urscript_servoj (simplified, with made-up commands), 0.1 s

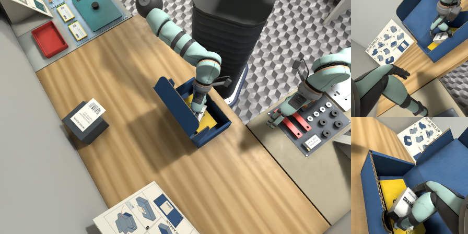R joints 64 14 -73 74 49 -87 108, 527 39 40, 2 0 -100, 100 -4 2, 66, tips 12 0 105, 18 79 106, 3 79 105. L joints 22 64 -22 114 75 -72 40, 464 299 132, 0 -1 -100, -94 35 0, 80, tips 13 7 104, 18 -86 105, 4 -86 105. Torso joints 312. Base. Camera 809 114 841, -27 -17 -95, -40 92 -5
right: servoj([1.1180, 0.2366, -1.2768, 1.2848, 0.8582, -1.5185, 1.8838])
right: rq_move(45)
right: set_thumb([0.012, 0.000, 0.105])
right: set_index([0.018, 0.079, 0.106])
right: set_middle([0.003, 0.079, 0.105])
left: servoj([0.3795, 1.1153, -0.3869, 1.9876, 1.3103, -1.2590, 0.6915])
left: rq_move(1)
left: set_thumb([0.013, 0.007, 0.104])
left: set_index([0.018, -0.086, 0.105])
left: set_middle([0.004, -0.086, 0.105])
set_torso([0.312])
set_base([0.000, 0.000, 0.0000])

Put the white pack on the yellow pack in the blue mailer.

right: servoj([1.1178, 0.2376, -1.2766, 1.2862, 0.8577, -1.5189, 1.8846])
right: rq_move(38)
right: set_thumb([0.012, -0.001, 0.105])
right: set_index([0.018, 0.080, 0.106])
right: set_middle([0.003, 0.081, 0.105])
left: rq_move(0)
left: set_index([0.018, -0.086, 0.106])
set_base([0.000, 0.000, -0.0004])
